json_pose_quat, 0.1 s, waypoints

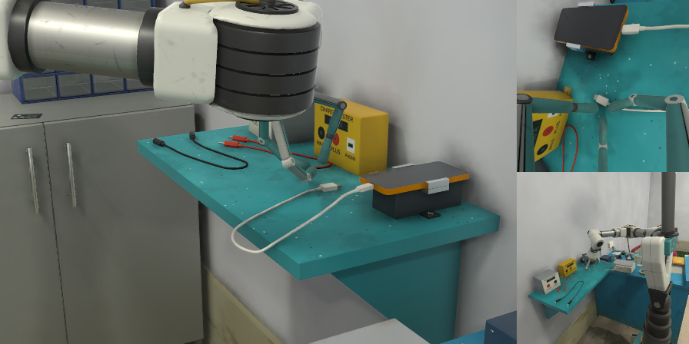R 601 -40 18, 49 -3 -87, -87 5 -49, 19, tips 0 -15 167, 14 8 167, -14 8 167. Camera 190 -1012 375, 29 91 -31, 95 -31 -1
{"arm": {"position": [0.601, -0.040, 0.018], "rotation": [0.173, -0.665, 0.703, -0.183], "gripper": 0.019, "thumb": [0.000, -0.015, 0.167], "index": [0.014, 0.008, 0.167], "middle": [-0.014, 0.008, 0.167]}}

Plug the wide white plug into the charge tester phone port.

{"arm": {"position": [0.609, -0.039, 0.008], "rotation": [0.193, -0.725, 0.639, -0.167], "index": [0.014, 0.008, 0.168], "middle": [-0.014, 0.008, 0.168]}}
